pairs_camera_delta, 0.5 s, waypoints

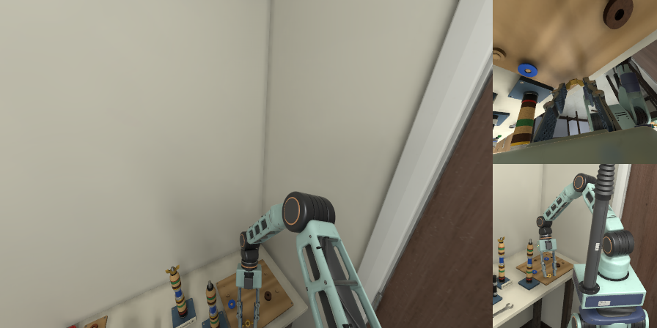R 6 579 610, -3 99 -16, 100 2 -6, 41. Base. Camera 800, 0 -93 -38

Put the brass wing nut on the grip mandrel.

position x=+0 y=+2 z=+5 rotation rx=-20.9 ry=+0.4 rz=+2.0 grip=-9 | base forward=+0 left=+0 turn_left=+0.0
